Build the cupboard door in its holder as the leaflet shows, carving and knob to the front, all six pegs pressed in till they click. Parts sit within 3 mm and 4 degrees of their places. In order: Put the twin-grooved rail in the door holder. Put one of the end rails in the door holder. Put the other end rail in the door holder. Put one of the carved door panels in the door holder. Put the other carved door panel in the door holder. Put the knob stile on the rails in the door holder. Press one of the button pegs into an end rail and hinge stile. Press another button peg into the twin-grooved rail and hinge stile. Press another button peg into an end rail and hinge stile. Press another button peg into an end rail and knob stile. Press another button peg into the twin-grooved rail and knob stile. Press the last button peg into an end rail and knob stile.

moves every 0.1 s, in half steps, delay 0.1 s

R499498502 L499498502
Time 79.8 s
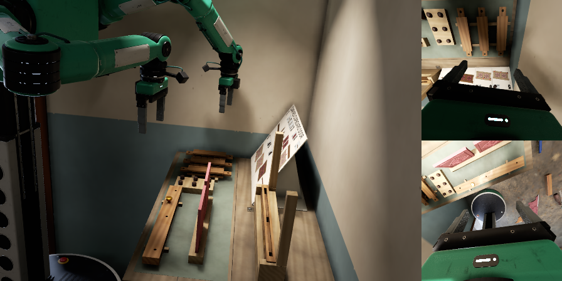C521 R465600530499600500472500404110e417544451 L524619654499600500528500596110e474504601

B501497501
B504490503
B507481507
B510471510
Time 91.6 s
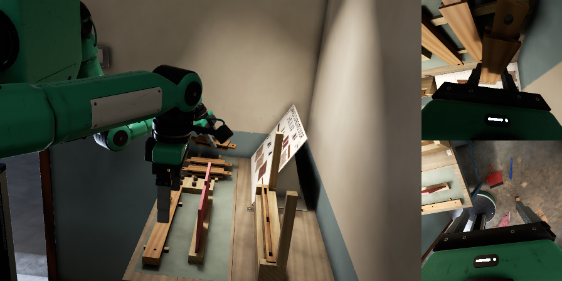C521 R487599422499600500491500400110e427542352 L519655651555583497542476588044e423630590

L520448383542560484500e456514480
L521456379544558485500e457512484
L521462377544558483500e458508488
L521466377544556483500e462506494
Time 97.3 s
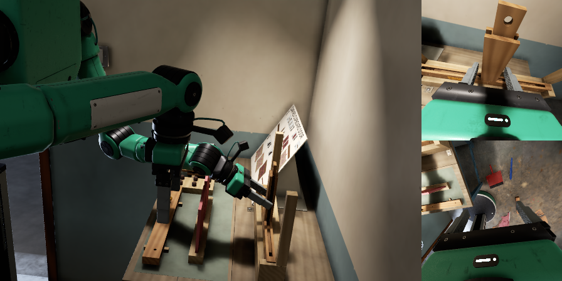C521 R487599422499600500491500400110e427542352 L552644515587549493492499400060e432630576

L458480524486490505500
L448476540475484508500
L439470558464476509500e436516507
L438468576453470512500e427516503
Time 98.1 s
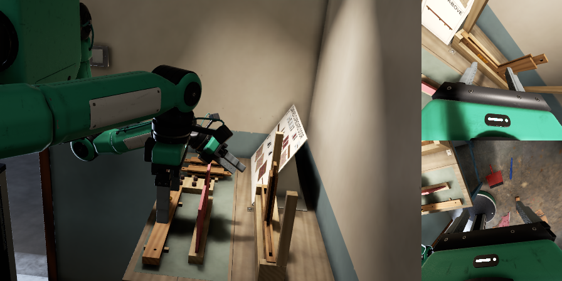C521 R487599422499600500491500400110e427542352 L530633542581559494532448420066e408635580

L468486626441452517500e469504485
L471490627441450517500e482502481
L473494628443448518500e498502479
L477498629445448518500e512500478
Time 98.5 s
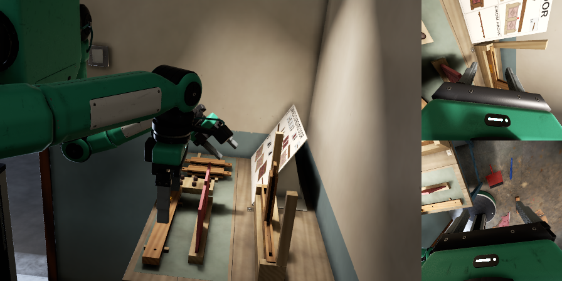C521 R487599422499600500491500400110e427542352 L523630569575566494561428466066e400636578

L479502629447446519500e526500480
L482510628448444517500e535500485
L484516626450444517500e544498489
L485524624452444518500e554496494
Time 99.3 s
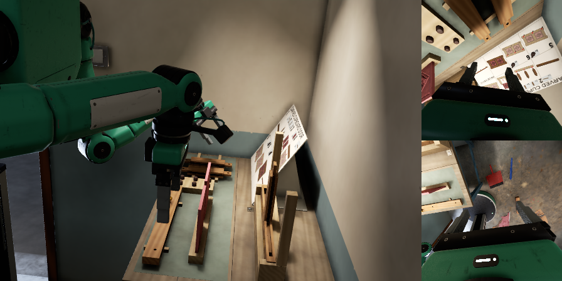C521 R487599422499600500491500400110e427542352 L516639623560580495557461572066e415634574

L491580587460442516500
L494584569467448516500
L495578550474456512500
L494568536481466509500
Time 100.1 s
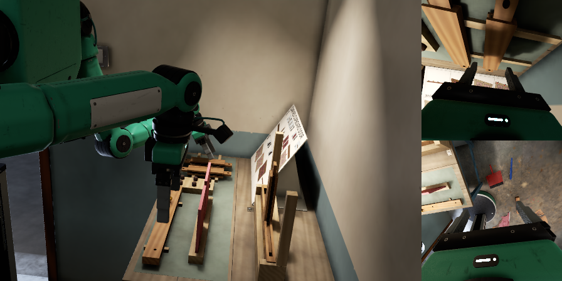C521 R487599422499600500491500400110e427542352 L515666645551586496509500600066e429631575

hold
hold
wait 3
L500498500
hold
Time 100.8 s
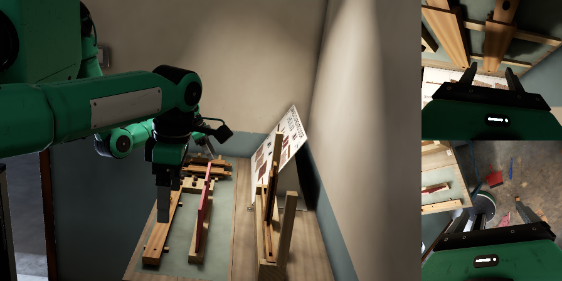C521 R487599422499600500491500400110e427542352 L514667645551586496509499600066e429631575

hold
L498500499
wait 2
L499500502499500502500
L500506500
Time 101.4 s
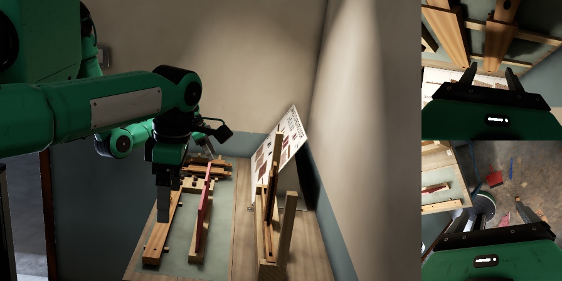C521 R487599422499600500491500400110e427542352 L515667645550586496509499600066e429631575

L498518499
L498530499499498502500
L498532499
L500530500
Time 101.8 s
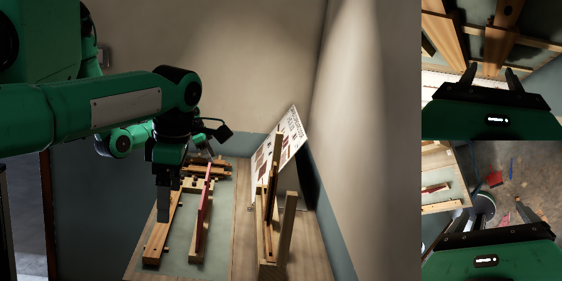C521 R487599422499600500491500400110e427542352 L515672645549587496508500600066e429631575

L498520499
L498510501500500500460
L498502499500500500460
L498498499500500500460
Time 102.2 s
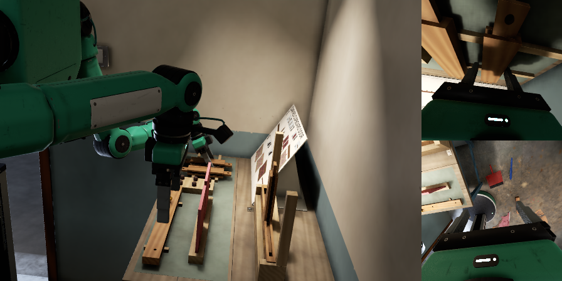C521 R487599422499600500491500400110e427542352 L515676645549587496508500600049e428631575

L498498499500500500490
L499498502500500500490
L499496502500500500490
L498492499500502500500
L499480498502504499500
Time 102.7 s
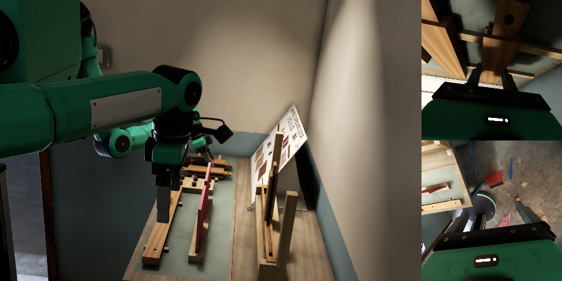C521 R487599422499600500491500400110e427542352 L515676645549587496508500600044e428631575

L499464498505506497500
L498440491507514496500e499500498
L498420485512522495500e496500499
L498400477517530492500e491502504
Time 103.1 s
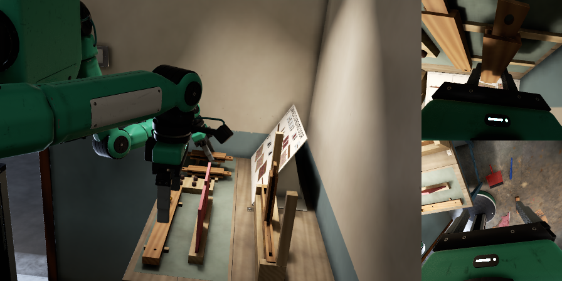C521 R487599422499600500491500400110e427542352 L515666643550586496517495598044e428631575

L498386468522538489500e487504511
L500380456528544489500e484504512
L499380442530546488500e484504514
L500386425530548488500e482504512
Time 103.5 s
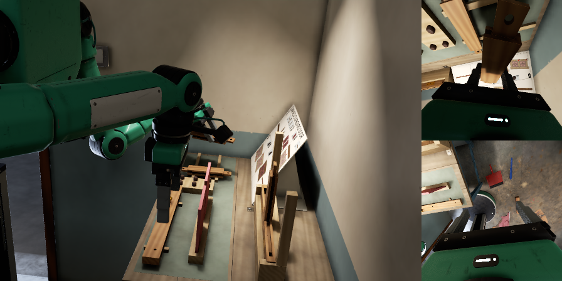C521 R487599422499600500491500400110e427542352 L515641634555583497543475586044e424632576

L501396413530548488500e483502508
L500410401532548488500e482502503
L501420390535548487500e484504500
L503432383535546487500e484506498
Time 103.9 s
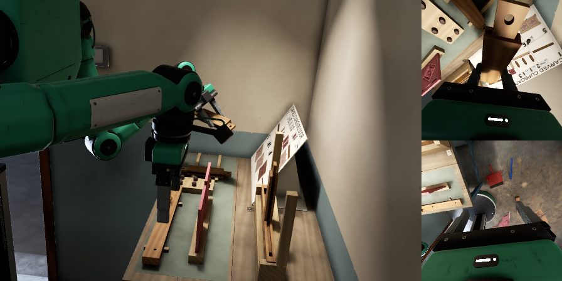C521 R487599422499600500491500400110e427542352 L515619614561579496567451556044e420633578

L503442376535546487500e486504498
L504452371537546487500e488502499
L505462367537544487500e492502500
L506472363537544485500e498502499
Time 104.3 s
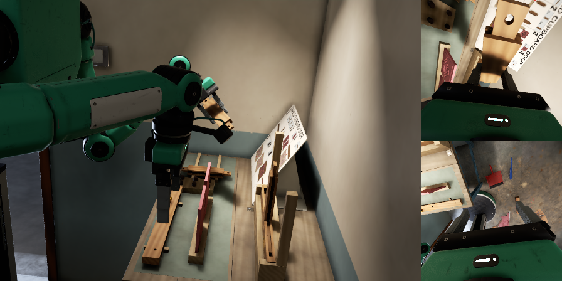C521 R487599422499600500491500400110e427542352 L516608586567574495574434515044e417634578

L506480363537542485500e504500499
L508486363539542486500e515498500
L511492362541542486500e523494498
L513500362541540486500e532492496
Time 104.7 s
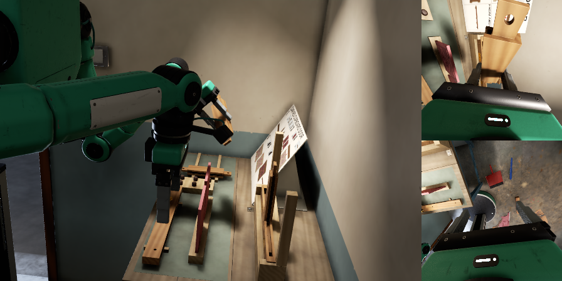C521 R487599422499600500491500400110e427542352 L518604555573569495565429471044e417634577

L517506364541540486500e539490492
L519514364543540487500e545490485
L520518365544538485500e549486480
L524524366544536485500e554484475
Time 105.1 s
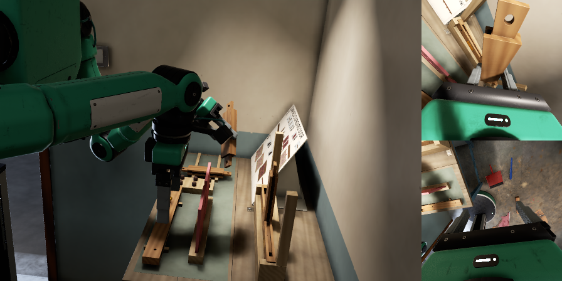C521 R487599422499600500491500400110e427542352 L522606525577563494544440433044e425632575

L529532371544536485500e558480470
L536540377545536485500e560478469
L540546383545534487500e561474465
L548554393543532487500e560470463
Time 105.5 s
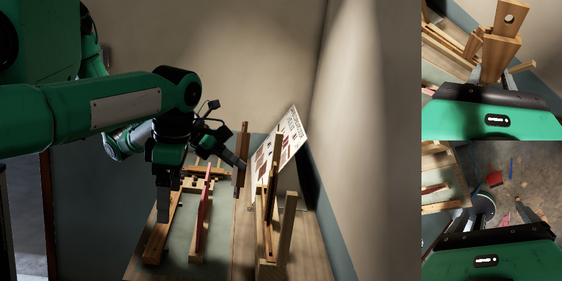C521 R487599422499600500491500400110e427542352 L529614496582557494517465408044e438628569

L553560405541530486500
L552558425534524489500
L547552442527518493500
L537542462518512495500
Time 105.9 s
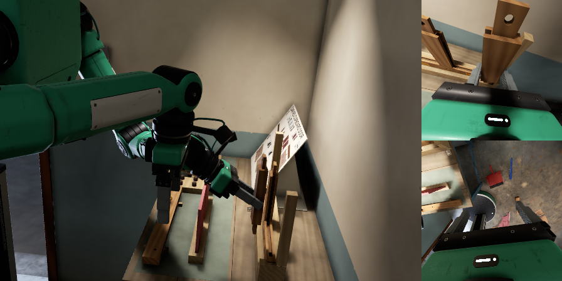C521 R487599422499600500491500400110e427542352 L541627477586551493496493400044e449622561

L527530478509508496500
L517516492504504499500
L507506498
hold
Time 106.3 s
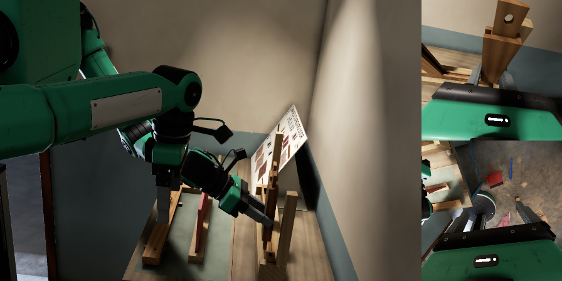C521 R487599422499600500491500400110e427542352 L546633472586550493491500400044e454618557

hold
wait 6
L501498502
L507502504
L512504503
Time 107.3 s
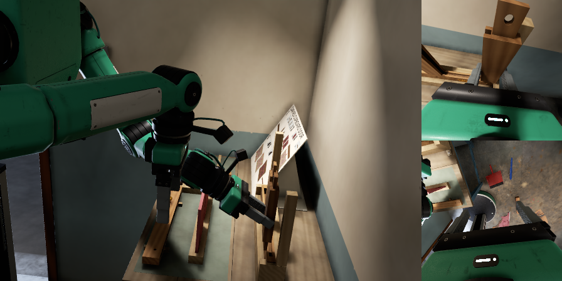C521 R487599422499600500491500400110e427542352 L547634472586550492491500400044e454618556

L512508503
L512510503
L508512502499500498500
L501516502
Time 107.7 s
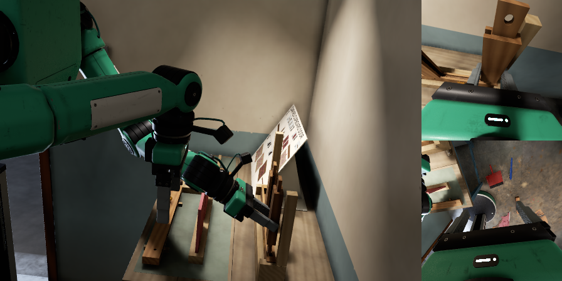C521 R487599422499600500491500400110e427542352 L550636472586550492491500400044e455617556

L497524503
L497528503
L498526501
L499522502
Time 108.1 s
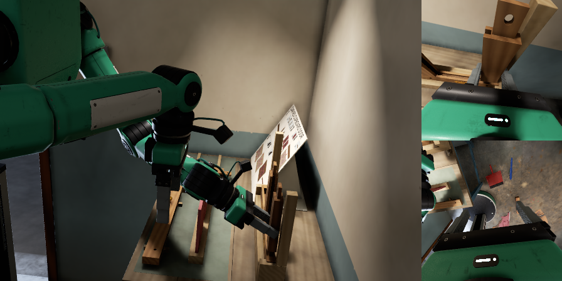C521 R487599422499600500491500400110e427542352 L550641472587549492491499400044e454618556

L497512503
L497504503
hold
hold
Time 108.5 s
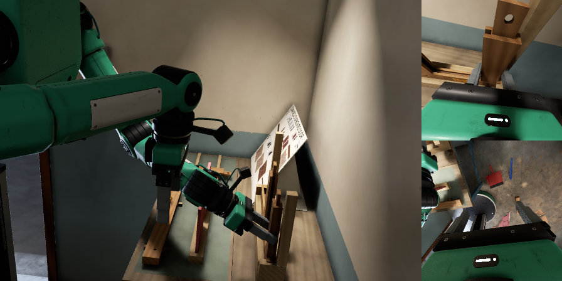C521 R487599422499600500491500400110e427542352 L550645472587550492491500400044e453618555

hold
L499500502500498500516
hold
hold
L497496503
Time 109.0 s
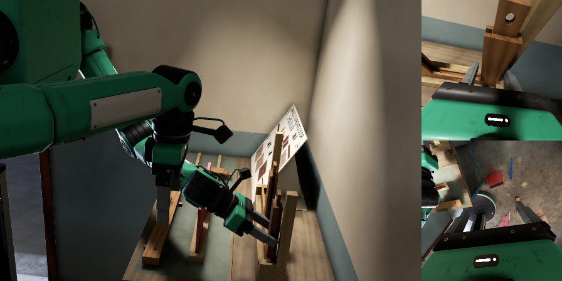C521 R487599422499600500491500400110e427542352 L550645472587550493492500400060e453618555

hold
hold
L495496503
L486492505499500502500
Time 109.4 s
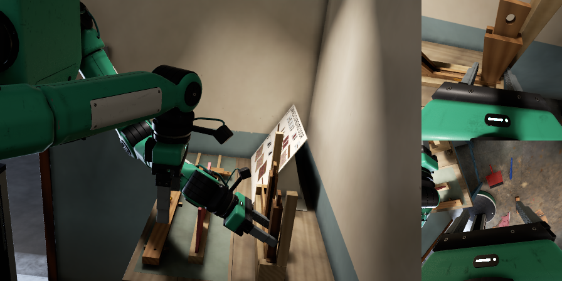C521 R487599422499600500491500400110e427542352 L550645472587550493492500400060e453618555

L477488508501500502506
L464480519500500506500
L452476532499500510500
L442472553502500517500
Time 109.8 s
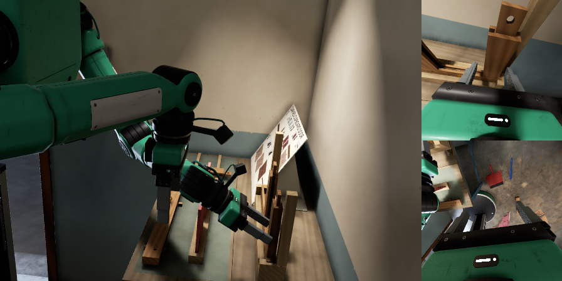C521 R487599422499600500491500400110e427542352 L545643474585552493492500400066e451620558

L435472571502500523500
L438474591503500528500e478514565
L442476606504500532500e479508569
L447478618503500534500e485500577
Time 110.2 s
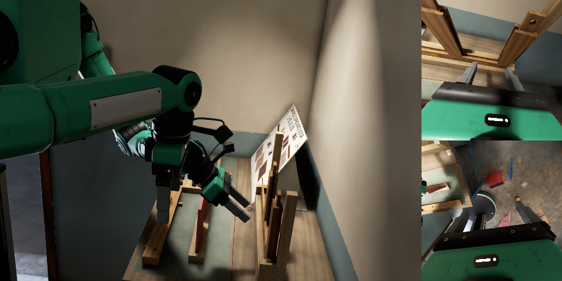C521 R487599422499600500491500400110e427542352 L532637489575565494492500400066e446624571

L456482623503500534500e490494580
L461488628505500536500e491490578
L465488629505500536500e491486578
L468490632503500534500e489482578
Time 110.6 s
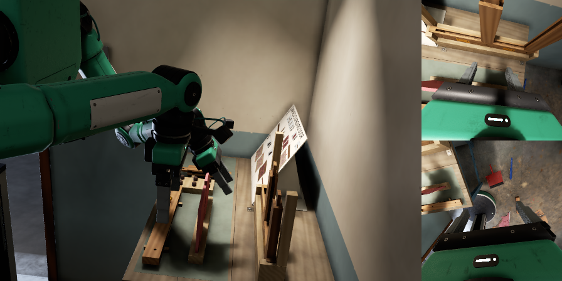C521 R487599422499600500491500400110e427542352 L522633515556583495492500400066e443623589

L470494633503500536500e487478577
L470498633505500536500e493466585
L472500633505500536500e506438614
L476502634503500536500e514408637
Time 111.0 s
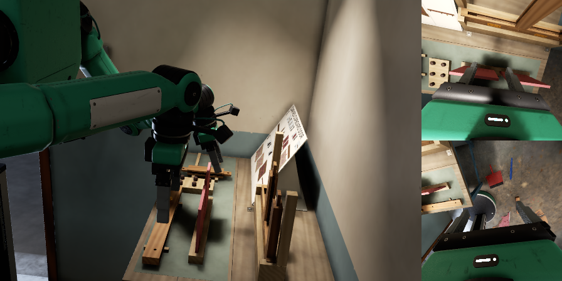C521 R487599422499600500491500400110e427542352 L515632544532595497491500400066e440618607

L478506635503500536500e509394633
L478512635503500536500e496404607
L478514633503500536500e487416584
L478522627503500534500e484436558
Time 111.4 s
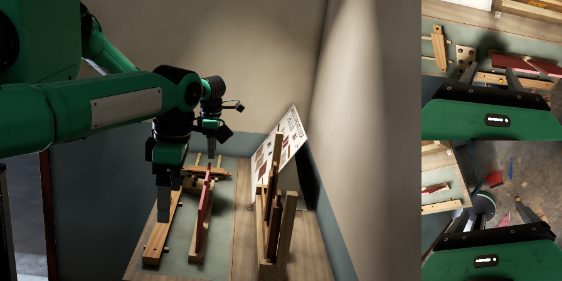C521 R487599422499600500491500400110e427542352 L510634573506600500491500400066e440597635

L480530625505500535500e490442545
L480544619503500534500e498458531
L484554612503500534500e505478514
L486564598504500532500e519486499
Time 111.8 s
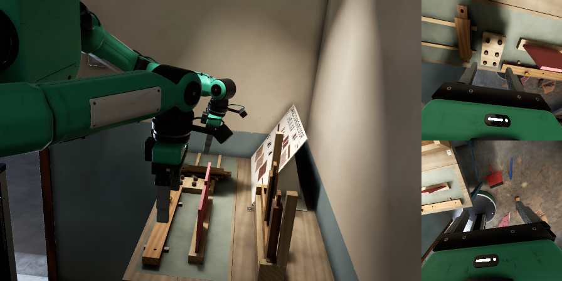C521 R487599422499600500491500400110e427542352 L506641601479598502491500400066e437584646

L487572584504500530500e525498486
L488572565504500524500
L491568547503500519500
L494554529503500513500
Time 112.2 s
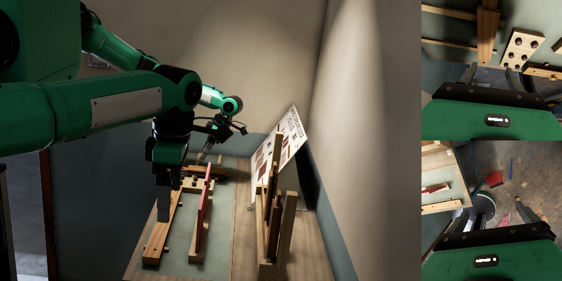C521 R487599422499600500491500400110e427542352 L503657620457590504491500400066e441584644

L496540515502500507500
L496522507
L497510503500502500500
L498502501
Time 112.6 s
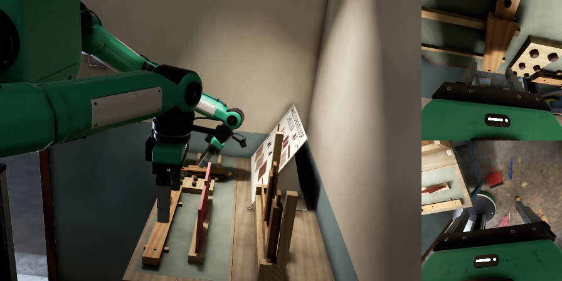C521 R487599422499600500491500400110e427542352 L503667625450587504492500400066e444588640

hold
hold
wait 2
L499498498
hold
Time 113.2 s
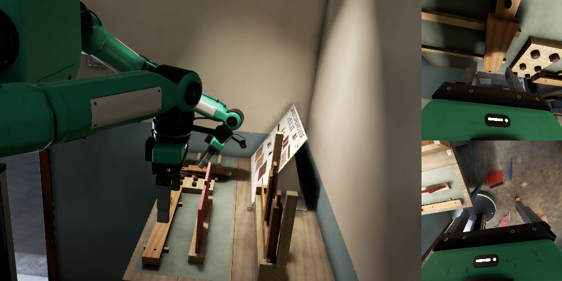C521 R487599422499600500491500400110e427542352 L503667625450587505491500400066e444588640

hold
hold
L498502499
L496506499
L496516499502498501500
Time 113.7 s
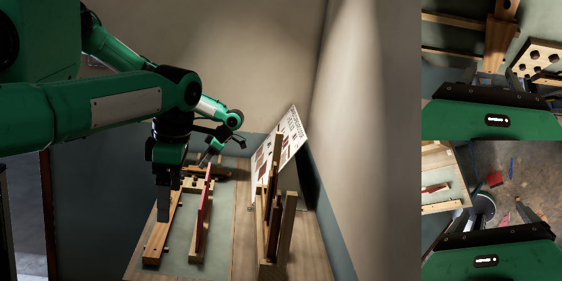C521 R487599422499600500491500400110e427542352 L503668625450587504491500400066e444588640

L498526499
L499532498499500502500
L498532499e518502486
L498520499e518492495
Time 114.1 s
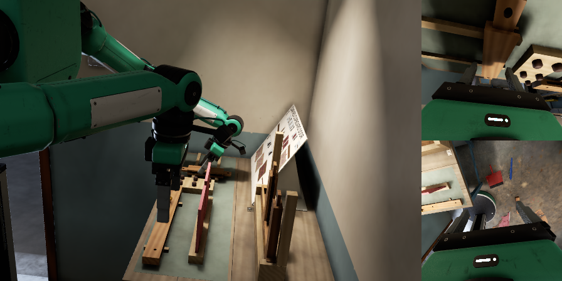C521 R487599422499600500491500400110e427542352 L502674624449586504491500400066e445590637

L498508499501500498460e511494497
L498502499501500498460
L498498501500500500460
L498496499500500500490
